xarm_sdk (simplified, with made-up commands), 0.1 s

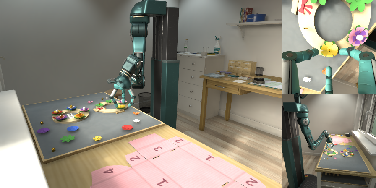R 307 278 51, 0 0 -100, -99 -13 0, 63, tips 0 -40 146, 35 20 147, -35 20 146. Base. Camera 660 1282 416, -40 -87 -28, -91 42 0
arm.set_servo_cartesian([306.9, 277.5, 51.0, 179.9, 0.3, -82.8])
arm.set_gripper_position(364)
arm.move_thumb(0.0, -39.6, 146.3)
arm.move_index(34.8, 20.1, 146.7)
arm.move_middle(-34.7, 20.1, 146.4)
base.move(0.0, 0.0, 0.0)

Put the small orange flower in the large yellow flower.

arm.set_servo_cartesian([283.0, 317.2, 52.9, 179.9, 0.3, -84.8])
arm.set_gripper_position(363)
arm.move_thumb(0.0, -40.2, 146.2)
arm.move_index(34.0, 19.4, 146.7)
arm.move_middle(-34.0, 19.4, 146.4)
